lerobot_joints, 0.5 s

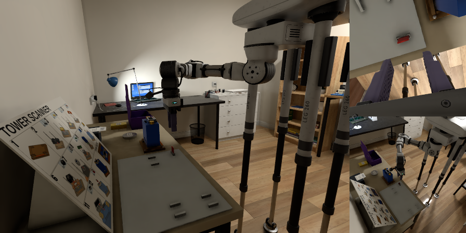R joints 70 92 -88 126 -87 91 -117, 626 -46 943, -1 0 -100, -13 -99 0, 43. Torso joints 668. Base. Camera 862 607 1160, -34 -91 -24, -93 36 -3
{"j1.pos": 69.7, "j2.pos": 92.0, "j3.pos": -88.0, "j4.pos": 125.6, "j5.pos": -86.6, "j6.pos": 90.6, "j7.pos": -116.8, "grip.pos": 39, "t1.pos": 667.6, "forward.pos": 0.0, "left.pos": 0.0, "turn_left.pos": 0.0}

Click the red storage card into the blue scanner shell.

{"j1.pos": 68.9, "j2.pos": 89.6, "j3.pos": -93.2, "j4.pos": 126.3, "j5.pos": -91.7, "j6.pos": 87.9, "j7.pos": -120.6, "grip.pos": 39, "t1.pos": 667.6, "forward.pos": 0.0, "left.pos": 0.1, "turn_left.pos": 0.0}
